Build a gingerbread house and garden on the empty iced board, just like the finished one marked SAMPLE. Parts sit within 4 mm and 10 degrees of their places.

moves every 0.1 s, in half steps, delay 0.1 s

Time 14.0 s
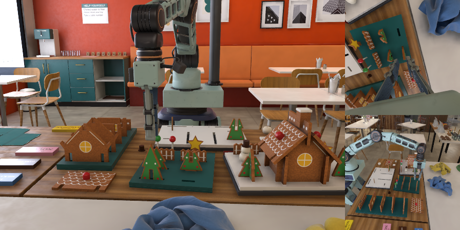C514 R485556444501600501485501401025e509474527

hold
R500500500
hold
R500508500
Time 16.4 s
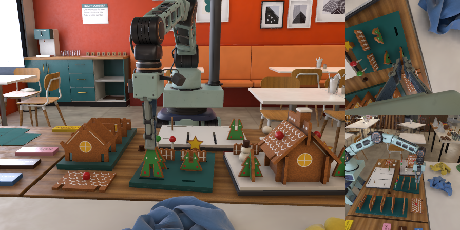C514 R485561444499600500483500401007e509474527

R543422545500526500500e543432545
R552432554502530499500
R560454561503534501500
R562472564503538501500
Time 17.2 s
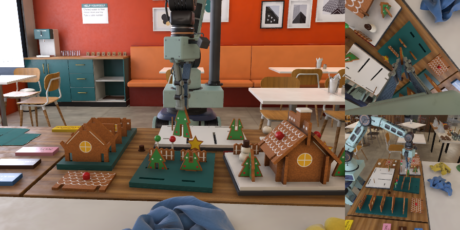C514 R510542469499600499438499422007e528445554

R562494564502536499500
R562494564502536499500
R562496564502536499500
R563496566504538498500
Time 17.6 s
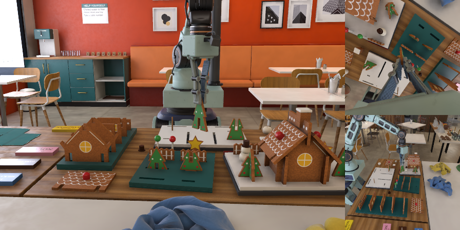C514 R524541483499600499418499443007e532437567

R562494564502538499500
R562494564502536499500
R562494564502536499500
R562496564502538499500
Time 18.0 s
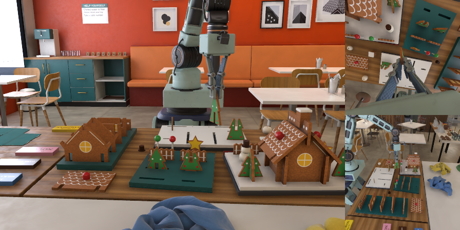C514 R536540496500600499407499464007e533433576

R562496564502538499500
R561494562502536499500
R557496558502532499500
R544502547502526499500
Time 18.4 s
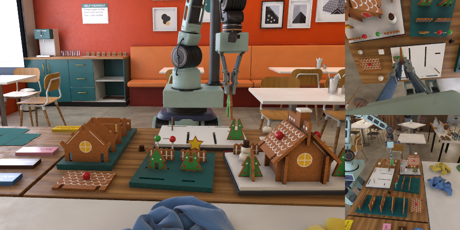C514 R551539512500600499400499495007e530430589

R530510529502518499500
R515510515502510499500
R505506504
hold
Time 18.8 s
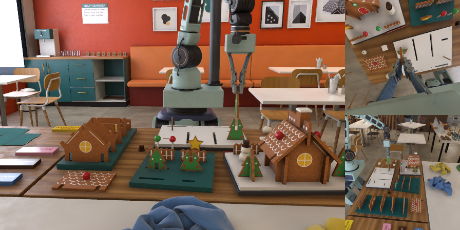C514 R557540517500600500400500507007e530429590

hold
R500504500
R498508501503498501500
R498512501
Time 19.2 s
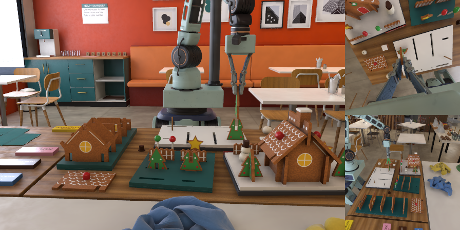C514 R557541518500600501400500506007e530430589

R500518500500500500500
R500528500
R498538501e524506489
R500546500e528508485
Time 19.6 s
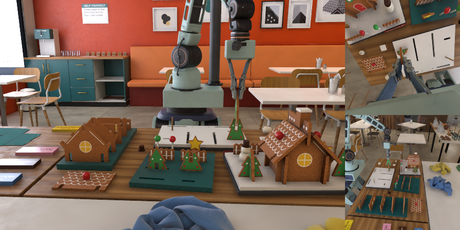C514 R556547518499600501400499506007e534431587

R503548501
R498550501
R498550501
R500542500
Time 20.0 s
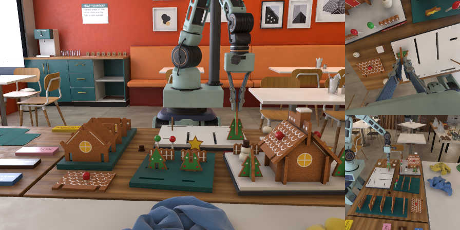C514 R557557518499600501400499506007e538432584

R500532500
R498516501
R500504500
hold
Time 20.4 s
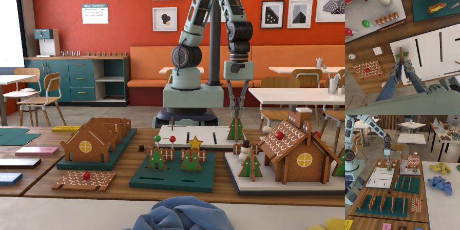C514 R556562518500600501400500506007e541434581

hold
R500502500500500500518
hold
hold
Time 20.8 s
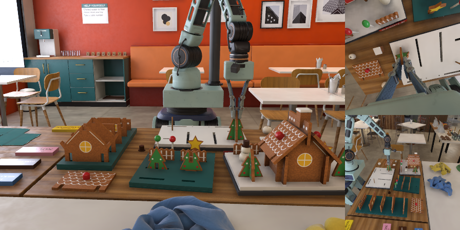C514 R557563518500600501400500506010e541434581

hold
hold
R500502500
R500482500
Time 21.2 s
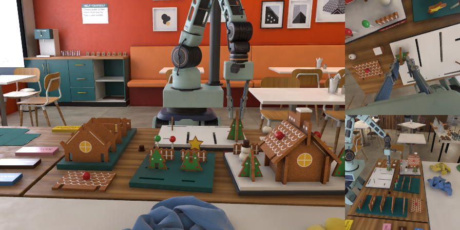C514 R556563518500600501400500506025e541434581

R502446499
R485432485500494500500
R458450461500482500500
R438482440500472500513
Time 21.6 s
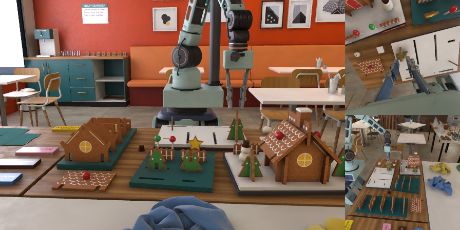C514 R554552516500600500400500503025e536432584

R429510432500468500500
R427524433500466500500
R427528433500466500500
R426528431498468501500
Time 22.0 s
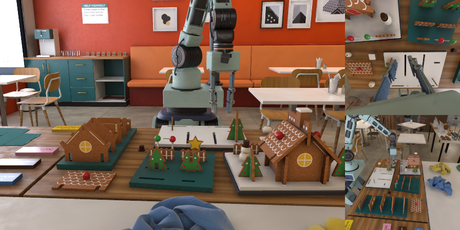C514 R537555499500600501403501475038e536436571

R427528433498468501500
R427528433498466501500
R427528433497466499500e484536438
R431528435497468499500e479536441
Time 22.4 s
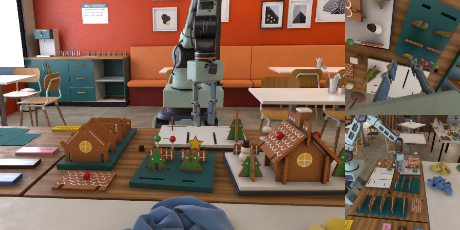C514 R520561484500600501413501451038e533444556

R435526440496470502500
R445520448496476502500
R461514462497482499500
R477508478497488499500
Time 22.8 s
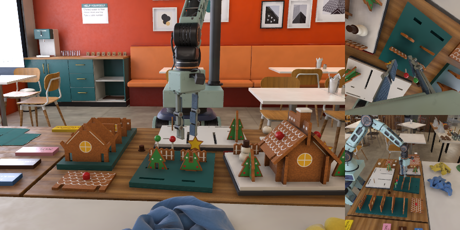C514 R508566473500600501423501436038e527451546

R491504491
hold
hold
hold
hold
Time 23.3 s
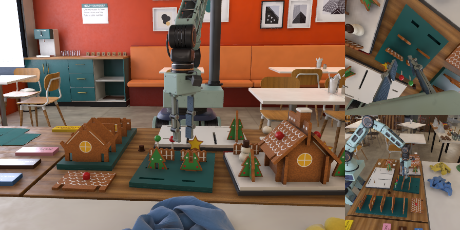C514 R507566472500600500425500434038e526451545

hold
R501500502
hold
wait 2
B495498500
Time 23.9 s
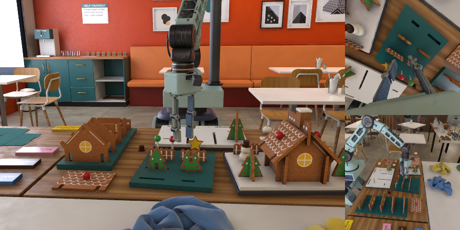C514 R507566472500600500425500434038e526451545

B484493500
B471486501
B463481501
R498498501500500500500 B461480500
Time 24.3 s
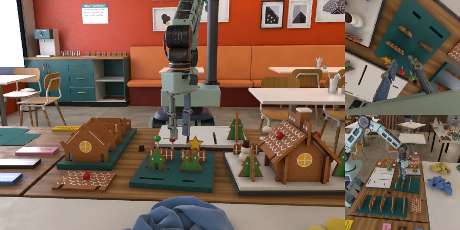C514 R504566481500600500425500434038e523451552

B469484500
B483491500
hold
hold
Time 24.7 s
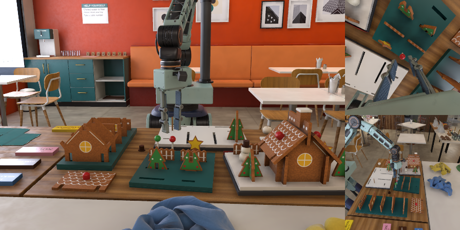C514 R498566493500600500425500434038e517451566

hold
hold
hold
R500504500
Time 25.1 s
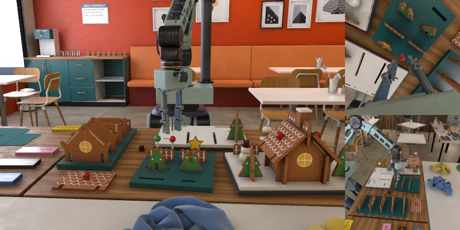C514 R499566492500600500425500434038e517451565

R502522499
R502540499
R501546497
R502536499
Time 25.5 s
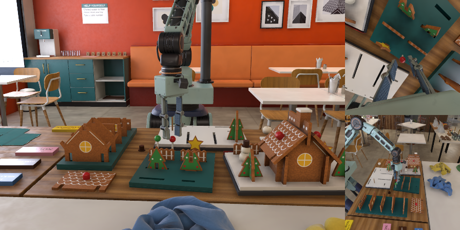C514 R499573492500600500425500434038e517454562

R500520500
R500506500
hold
R502500499498500501462
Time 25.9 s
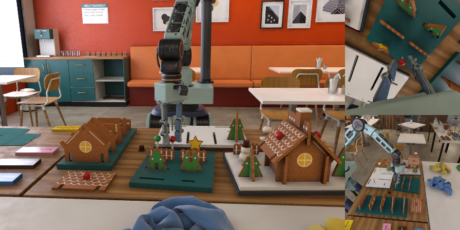C514 R499576492500600500425500434038e517455561

hold
R500498500
hold
hold
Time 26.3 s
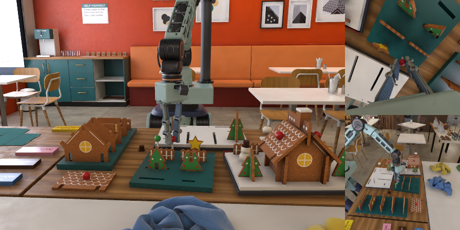C514 R499576492500600499425499434020e518455561

hold
R500498500
R500482500
R502466504
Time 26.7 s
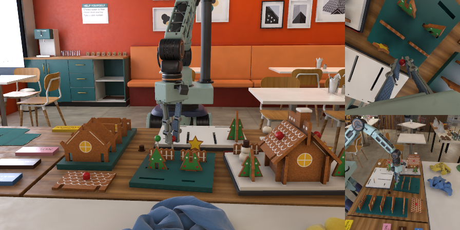C514 R499575492500600499425499434019e517455561

R514462526
R528468551
R538478575
R547488586503500501500
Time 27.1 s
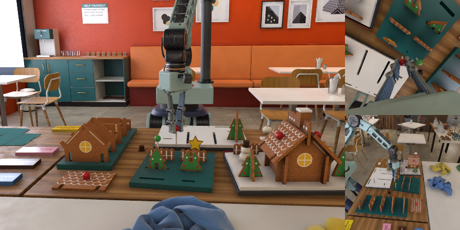C514 R503568499500600499425499434019e519448568

R551496593
R551498595
R549500594
R551500593
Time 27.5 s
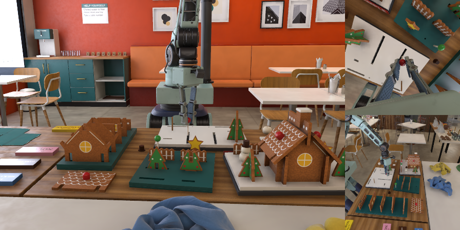C514 R514567520499600499425499434019e521439583

R551500593
R551500593
R551500593
R550500591
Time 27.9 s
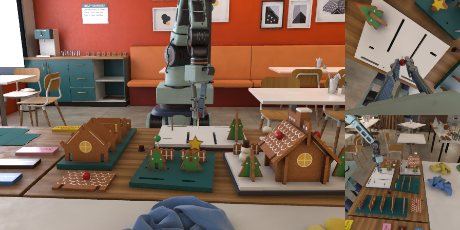C514 R527567543499600499425499434019e520431601

R546500584503500496500
R541502576
R527508554
R516512530
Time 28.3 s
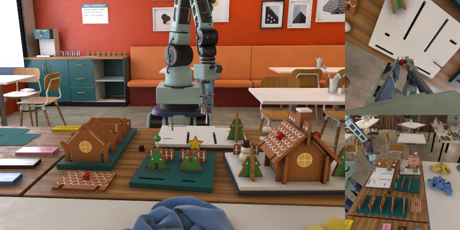C514 R536568559500600499425500434019e517429611

R507510512
hold
hold
hold
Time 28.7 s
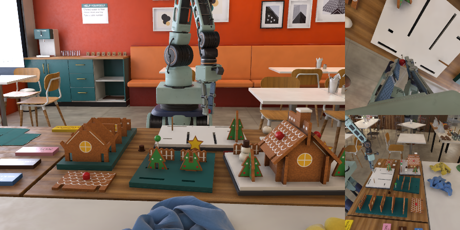C514 R536569561501600500425501434019e518429610

hold
hold
R501500497
hold
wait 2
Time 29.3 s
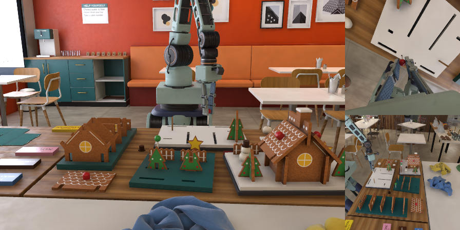C514 R536569560501600500425501434019e518429610

R503504501499500503500
R507508501
R506508499
R502508499
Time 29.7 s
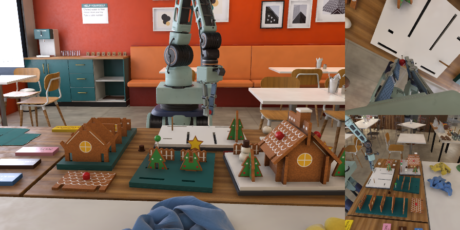C514 R537570560499600500425499434019e519429609

R498508501
R498510501
R500514500
R500518500
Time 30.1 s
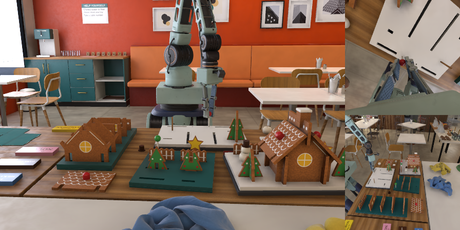C514 R537572560500600500425500434019e520430608

R500514500
hold
hold
R498502501500500500519
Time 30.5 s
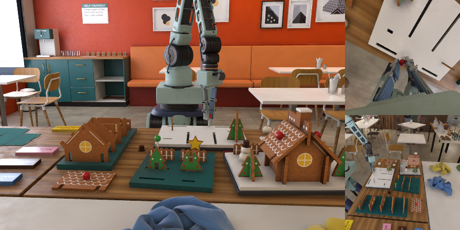C514 R537574560500600500425499434019e522430605

hold
hold
hold
hold
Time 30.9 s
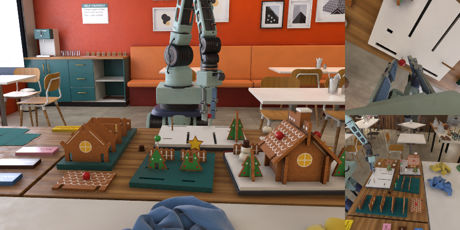C514 R537574560500600500425499434038e522430605

hold
R502484499
R502458499
R500442500
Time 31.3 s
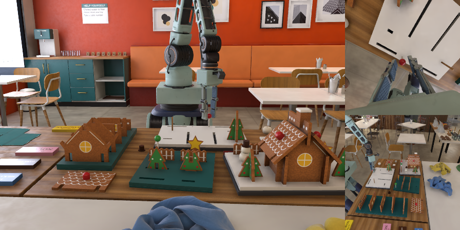C514 R537570560500600500425499434038e519429609

R501438502
R497450481500496500487
R488470445500490500500
R481490415503484501500
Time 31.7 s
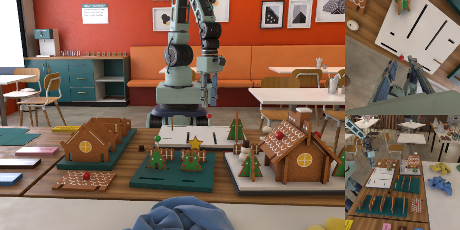C514 R536559555500600499427499431032e514428614

R477504399503482501500e547518431
R475508395500480500500e547522427
R474508393497478499500
R472508394497480499500
